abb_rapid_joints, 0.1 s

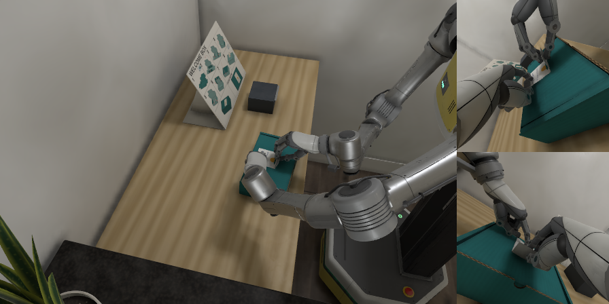R joints 20 -1 -61 89 -49 -80 78, 564 90 880, 52 -4 -85, 85 -12 52, 0, tips 18 44 133, 24 60 135, 6 60 134, -11 59 131. L joints 65 53 -106 81 9 26 39, 649 155 846, 25 -27 -93, 0 96 -28, 0, tips 27 -86 102, 30 -121 130, 5 -44 70, -11 -41 64. Torso joints 786. Base. Camera 567 902 1806, 15 -64 -75, -97 -22 0
T_ROB_R: MoveAbsJ [20.1,-1.5,-61.3,89.4,-49.2,-79.8,78.1], vmax, fine, tool0;
T_ROB_R: g_MoveTo 0.0;
T_ROB_R: Set_thumb [17.6,44.3,132.7];
T_ROB_R: Set_index [24.4,60.1,134.9];
T_ROB_R: Set_middle [6.2,60.4,134.3];
T_ROB_R: Set_ring [-11.5,59.2,130.6];
T_ROB_L: MoveAbsJ [64.8,53.2,-106.3,81.0,9.4,26.0,38.8], vmax, fine, tool0;
T_ROB_L: g_MoveTo 0.0;
T_ROB_L: Set_thumb [27.3,-85.6,102.1];
T_ROB_L: Set_index [30.4,-121.0,129.8];
T_ROB_L: Set_middle [5.4,-43.6,70.0];
T_ROB_L: Set_ring [-10.7,-40.9,63.6];
Set_torso [785.7];
Set_base [0.0,0.0,0.0];

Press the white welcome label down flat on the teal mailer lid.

T_ROB_R: MoveAbsJ [26.5,-1.2,-60.0,93.2,-29.8,-89.3,72.3], vmax, fine, tool0;
T_ROB_R: g_MoveTo 15.8;
T_ROB_R: Set_thumb [15.6,32.3,133.8];
T_ROB_R: Set_index [24.4,66.1,134.9];
T_ROB_R: Set_middle [6.2,65.8,134.4];
T_ROB_R: Set_ring [-11.5,66.3,130.6];
T_ROB_L: MoveAbsJ [65.6,52.7,-107.7,81.0,8.6,24.3,39.4], vmax, fine, tool0;
T_ROB_L: Set_thumb [27.4,-86.1,102.6];
T_ROB_L: Set_index [32.4,-108.0,134.8];
T_ROB_L: Set_middle [5.5,-43.4,68.7];
T_ROB_L: Set_ring [-10.7,-40.9,63.5];
Set_torso [784.7];
Set_base [-0.2,-0.1,0.0];
